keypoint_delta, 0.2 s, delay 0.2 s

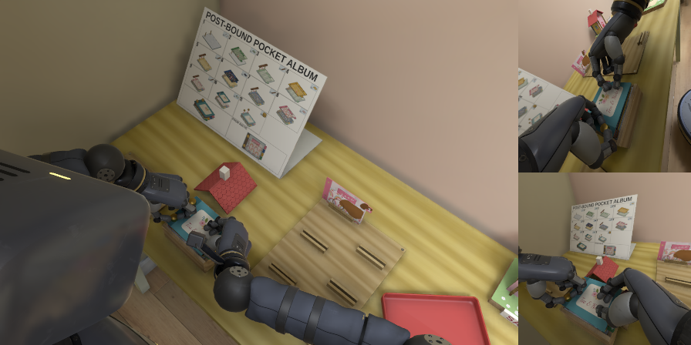R -93 807 434, -59 71 39, 54 -2 84, 9, tips 15 35 124, 23 58 126, 6 59 125, -10 40 66, -21 39 60. L -172 829 486, 0 100 0, -99 0 -11, 3, tips 23 -33 105, 18 -59 108, 7 -44 64, -10 -41 58, -21 -41 52. Base. Camera 896, 2 80 60, 100 -2 0

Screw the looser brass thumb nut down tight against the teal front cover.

R501504501497501494502501501t500500500i500500499m499501502r500500500l500500500 L502507499504500508493500489t497480488i504521486m500499498r499498498l500500499 B500500500
